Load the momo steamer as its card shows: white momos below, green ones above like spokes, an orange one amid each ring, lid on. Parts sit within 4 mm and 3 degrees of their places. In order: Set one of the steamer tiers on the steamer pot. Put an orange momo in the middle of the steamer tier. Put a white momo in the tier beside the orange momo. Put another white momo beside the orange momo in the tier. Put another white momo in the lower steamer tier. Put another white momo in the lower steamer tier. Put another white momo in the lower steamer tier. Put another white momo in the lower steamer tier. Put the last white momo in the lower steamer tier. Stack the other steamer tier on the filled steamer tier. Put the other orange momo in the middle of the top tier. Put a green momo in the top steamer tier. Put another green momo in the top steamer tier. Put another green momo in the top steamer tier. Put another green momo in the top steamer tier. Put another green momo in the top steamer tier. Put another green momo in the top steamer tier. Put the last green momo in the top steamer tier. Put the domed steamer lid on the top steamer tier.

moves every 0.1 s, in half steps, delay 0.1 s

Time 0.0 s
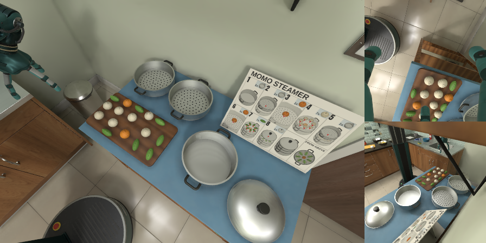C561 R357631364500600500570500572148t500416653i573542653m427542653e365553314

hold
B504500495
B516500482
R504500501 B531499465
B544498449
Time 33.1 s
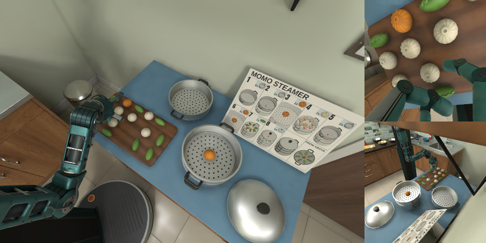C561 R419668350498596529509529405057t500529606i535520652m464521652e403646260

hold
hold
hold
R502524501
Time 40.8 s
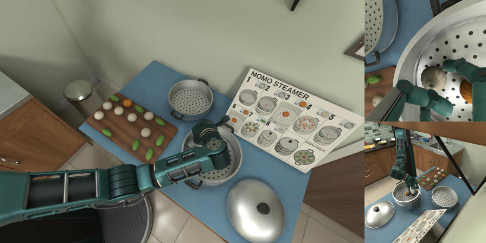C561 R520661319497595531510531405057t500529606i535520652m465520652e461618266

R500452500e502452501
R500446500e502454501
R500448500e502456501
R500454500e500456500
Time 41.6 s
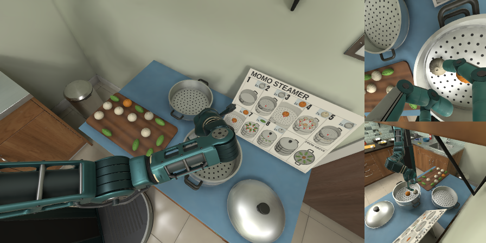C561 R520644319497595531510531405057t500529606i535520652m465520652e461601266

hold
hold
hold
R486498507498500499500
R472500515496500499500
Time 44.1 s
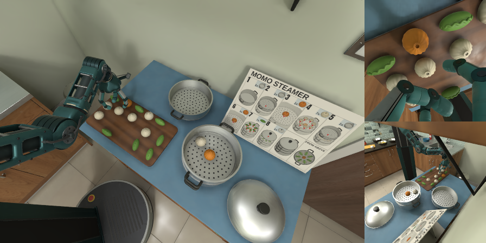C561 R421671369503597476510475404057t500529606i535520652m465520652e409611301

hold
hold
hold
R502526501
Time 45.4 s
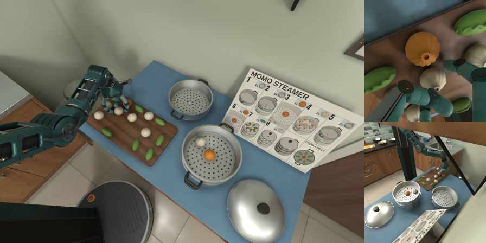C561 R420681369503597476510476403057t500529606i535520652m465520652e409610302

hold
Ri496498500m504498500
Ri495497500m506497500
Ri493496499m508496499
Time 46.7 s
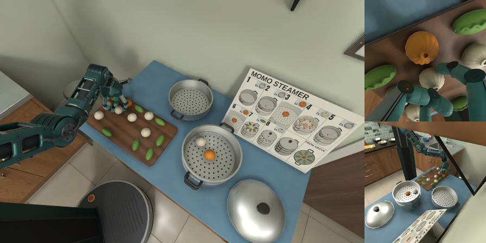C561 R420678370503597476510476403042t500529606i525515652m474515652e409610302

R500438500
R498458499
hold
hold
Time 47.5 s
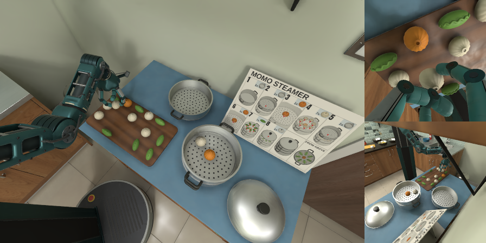C561 R422668369502597476508476403041t500529606i525514652m475515652e409611301

R568468447500518500500
R588458433500524500500
R601452423499528502500
R605448418497528500500
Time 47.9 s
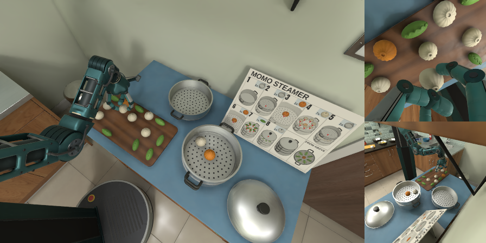C561 R437660357499597477494477403041t500529606i525514652m475515652e414615294

R605448418497528500500
R605450418498530499500
R606452417498530499500
R606458417497528500500
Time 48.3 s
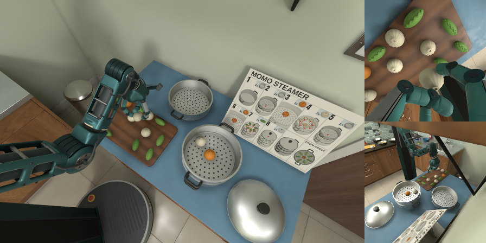C561 R458650340493597478474477406041t500529606i525514652m475515652e423616287

R608466418497528500500
R605480418498528499500
R605490416498530499500
R603496417498530499500
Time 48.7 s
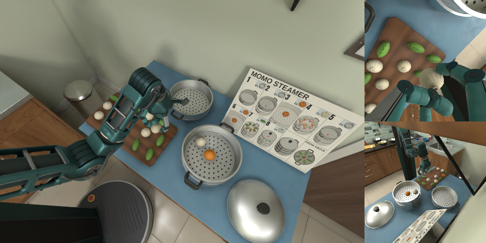C561 R480644323488597479456476414041t500529606i525514652m475515652e434615282

R605498416498528499500
R605500416498528499500
R603500417500528500500
R596500424500526500500
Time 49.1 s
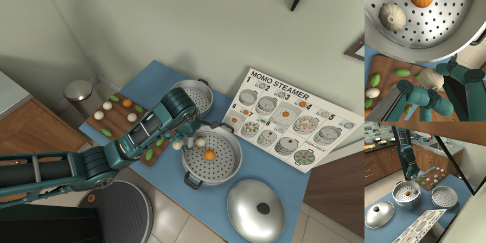C561 R502644305484597481438475425041t500529606i525514652m475515652e446611275

R582502433500522497500
R558512452500516497500
R537524468500512497500
R517542486
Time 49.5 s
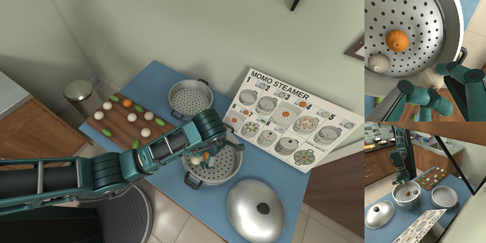C561 R517646293481597484428475435041t500529606i525514652m475515652e456605270

R505556497
R499560502
R499554502
R500544500
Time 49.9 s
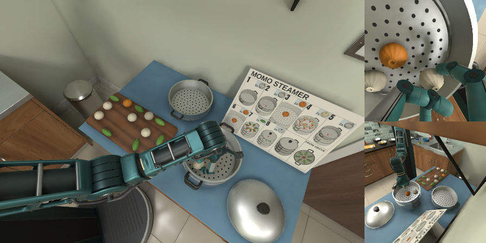C561 R519657292481597484427476436041t500529606i525514652m475515652e455606268

R500534500
R500524500
R500514500
R500506500
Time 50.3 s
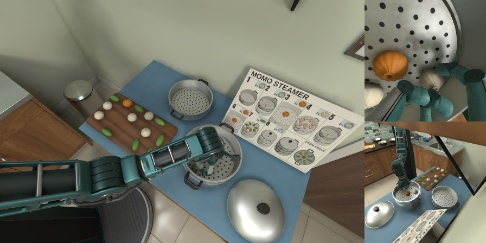C561 R519663292482597484427476436041t500529606i525514652m475515652e454606268

hold
hold
hold
Ri512507500m488507500
Ri512507499m488507499
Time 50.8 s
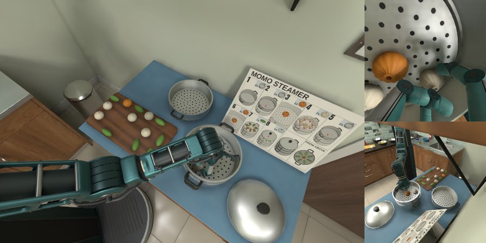C561 R519664292482597484427476436041t500529606i525514652m475514652e454607268

hold
Ri508504500m493504500
Ri502501501m499501501
Ri499500501
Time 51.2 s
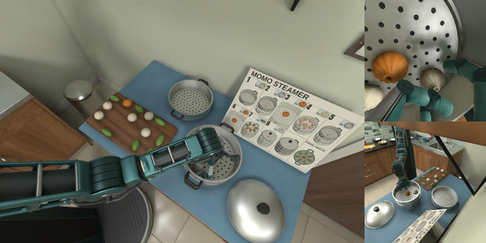C561 R519664292482597484427476436059t500529606i536521651m463521651e454607268

Rm502499501
hold
hold
R500490500
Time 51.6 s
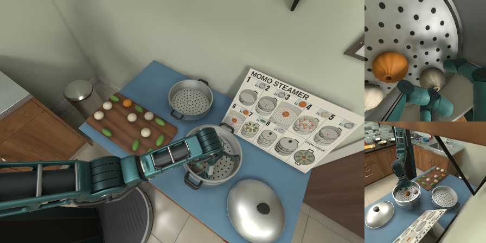C561 R519664292482597484427476436058t500529606i536521652m464521653e454607268

R500478500
R500460500
R500442500
R499430502
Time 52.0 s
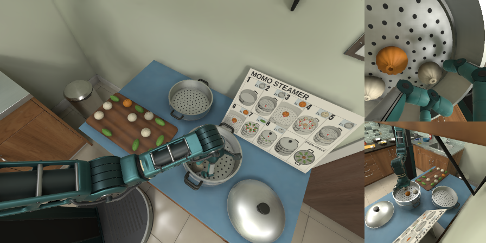C561 R519658292482597484427476436057t500529606i536521652m464521653e454606268

R493430505500498500500
R477444518503496497500
R457462532508492494500
R432480550512486489500
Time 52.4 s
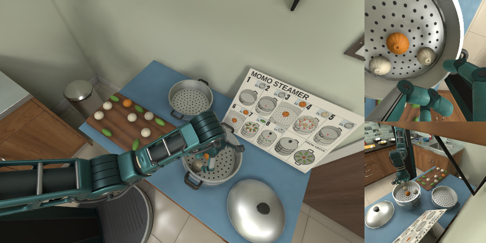C561 R516645294485598486428479434057t500529606i536521652m464521653e455606269

R413492566516482484500
R399506577520480483500
R393516580521478484500
R392536579521478484500
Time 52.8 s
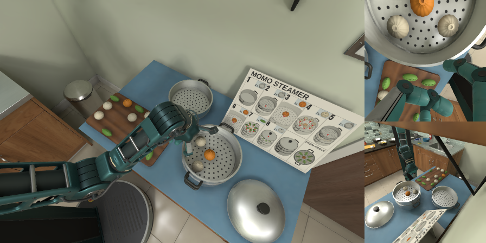C561 R498644308498600497435496424057t500529606i536521652m464521653e440616270

R392556579524478484500
R393574577526478485500
R394582576524478487500
R405578569523480488500
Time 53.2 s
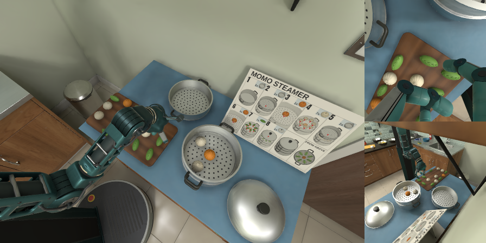C561 R476656325509599513449516415057t500529606i536521652m464521653e418626264

R420570558521484491500
R445550540516488493500
R467532524511492496500
R484514513
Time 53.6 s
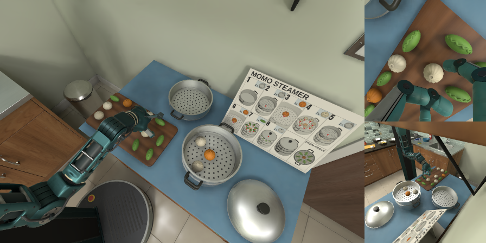C561 R461668336513596527460530413057t500529606i536521652m464521653e405629256

hold
hold
hold
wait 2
R500526500
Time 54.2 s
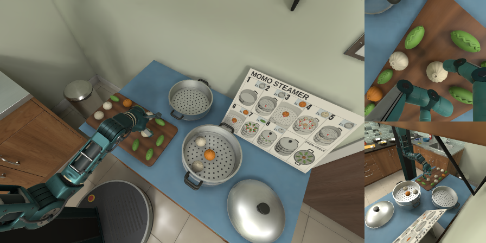C561 R460669337512595528461531413057t500529606i536521652m464521653e404629255

R500548500
R500548500
R500530500
R500516500
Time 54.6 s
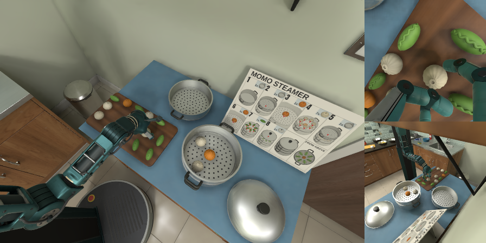C561 R460676337512595528461531413057t500529606i536521652m464521653e404629255

hold
hold
hold
Ri491495501m509495500
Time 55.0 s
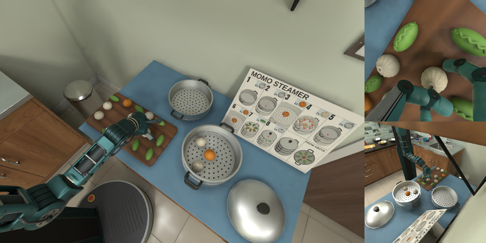C561 R460678337512595528461531413057t500529606i536521652m464521653e404629255

hold
Ri493496500
hold
Ri496498499m504498499
Ri494497498m506497498
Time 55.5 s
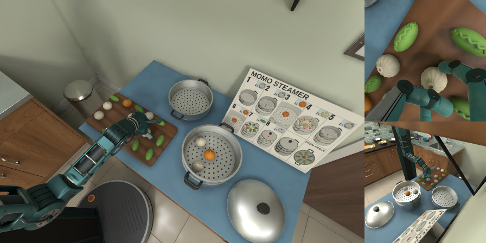C561 R460678337512595528461531413047t500529606i529517653m471517653e404629255

Ri492496498m507496497
Ri491495498m508495497
Ri491495498m509495497
Ri490494497
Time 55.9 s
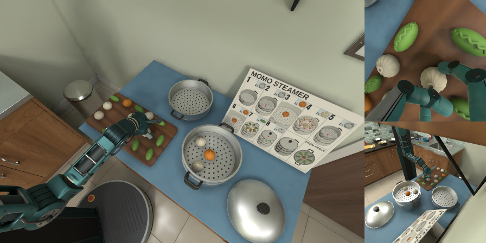C561 R460678337512595528461531413045t500529606i528516653m473516652e404629255

hold
hold
R500480500
R500458500
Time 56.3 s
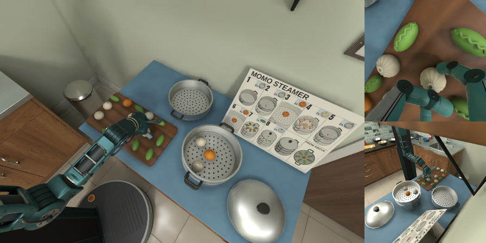C561 R460678337512595528461531413043t500529606i526515652m473516652e404629255

R500440500
R500438500
R500458500
R500484500
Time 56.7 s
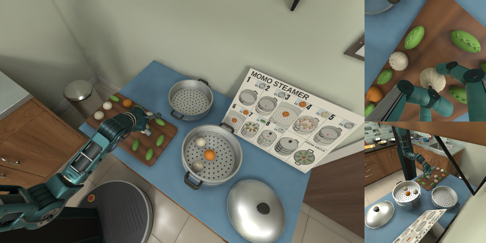C561 R460668337513595528461531413042t500529606i525514652m474515652e404629255

hold
hold
R513490497500502500500
R532478493500504500500
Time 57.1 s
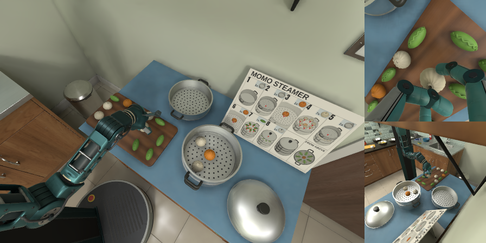C561 R460666337512595528461531413041t500529606i524514652m474515652e405629255

R561456486500508500500
R586438481500512500500
R610420475500514500500
R624414471500516500500
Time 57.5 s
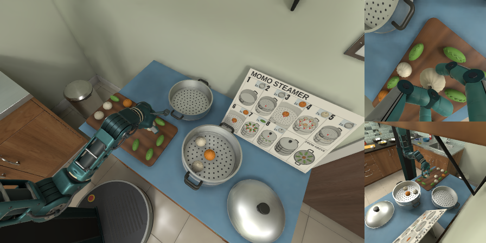C561 R471657335514595528456531416041t500529606i524514652m474515652e411628260

R632422467498518499500
R632436467498518499500
R629460467498518499500
R629478467500518500500
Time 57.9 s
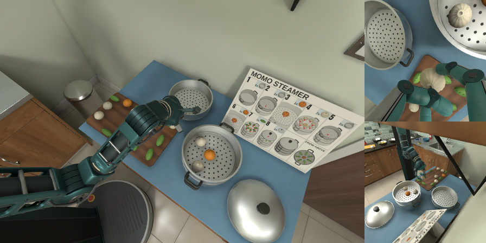C561 R498642328517595526446531422041t500529606i524514652m474515652e429622268

R628492469500518500500
R627500470500518497500
R607516475500514497500
R585530480500512497500
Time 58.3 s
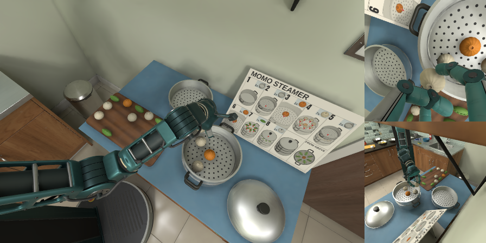C561 R525639322520595523437530429041t500529606i524514652m474515652e446612270

R552550488
R526564493501504498500
R508570499
R500562500
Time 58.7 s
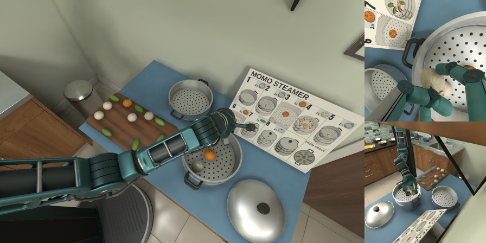C561 R538648319521595522433531433041t500529606i524514652m474515652e453607270

R497550500
R499540502
R499526502
R500514500
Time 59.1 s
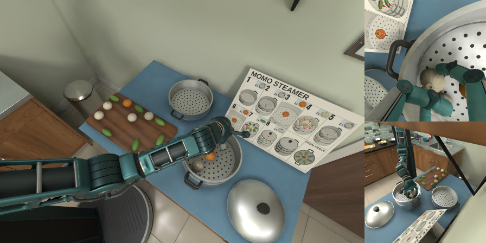C561 R538659319522595522433531433041t500529606i524514652m474515652e452608270

R500508500
hold
hold
hold
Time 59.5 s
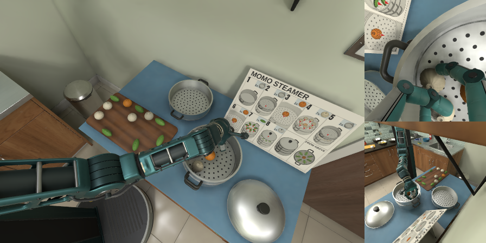C561 R538661319522595522433531433041t500529606i524514652m474515652e453607270

Ri510506500m489506500
Ri512507499m488507499
Ri512507499
Ri509505500m492504500
Ri502501501m499501501
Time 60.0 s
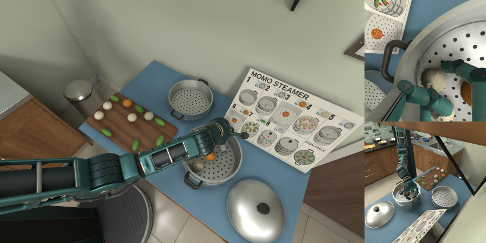C561 R538661319522595522433531433056t500529606i534520651m465520651e453607270

Rm501499501
Ri498499501
hold
Rm501499500
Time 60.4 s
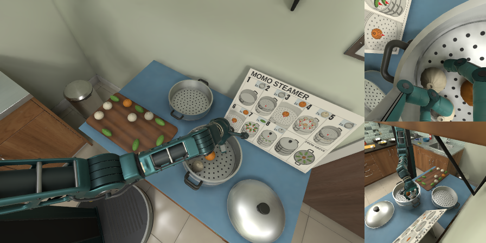C561 R538661319522595522433531433059t500529606i536521652m463521652e452607270

hold
hold
R500490500
R498478499
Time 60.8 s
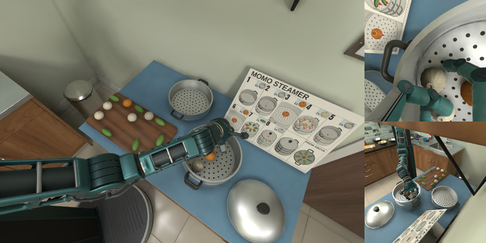C561 R538661319522595522433531433057t500529606i535520653m464521652e452607270

R498458499
R500440500
R499430502
R492430504499496502500
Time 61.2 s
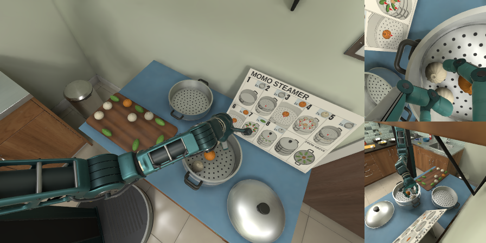C561 R538651319522595522433532433057t500529606i535520653m464521652e452608270

R473448514496484502500
R450466526495472503500
R420486540492456506500
R398496550489442507500
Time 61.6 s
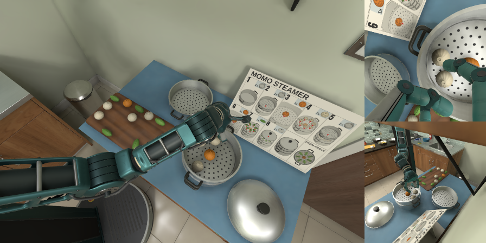C561 R530642322518596522442529423057t500529606i535520653m464521652e452608271

R381500557486434507500
R376502558486432507500
R373502558486430504500
R370504558486428501500
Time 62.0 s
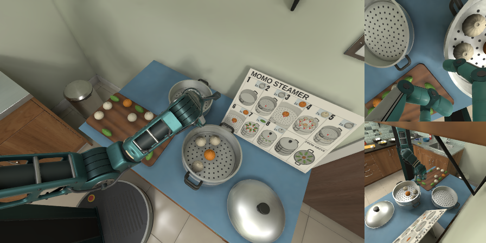C561 R505642334504598518483519403057t500529606i535520653m464521652e447610275

R370504555486428501500
R368506554486430498500
R368514554485430496500
R368524551487430494500
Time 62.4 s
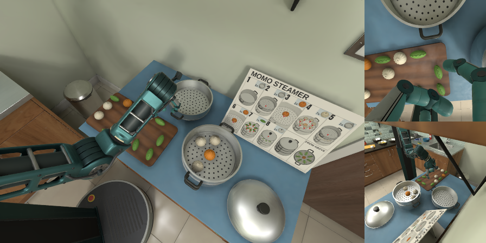C561 R478643345500600508533508406057t500529606i535520653m464521652e440612282

R369534550488430493500
R369544547489430491500
R371548545491430489500
R372550544493432489500
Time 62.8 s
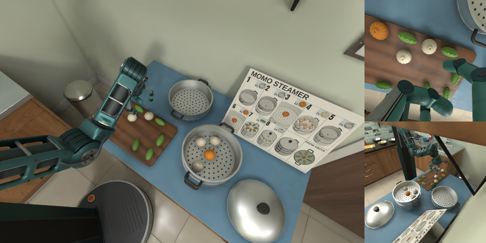C561 R451651354505600500575497434057t500529606i535520653m464521652e429613290

R375550544495432488500
R374552541496432486500
R376550542496432486500
R380550540493432486500
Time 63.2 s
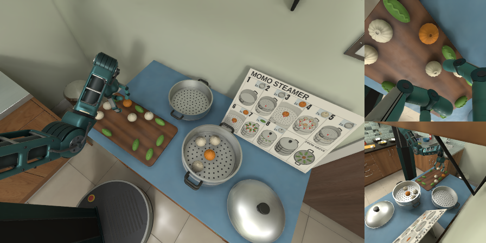C561 R425661363515599501596486477057t500529606i535520653m464521652e416613296

R393546538495438488500
R409538531498448490500
R435526521500462494500
R461516512500476497500
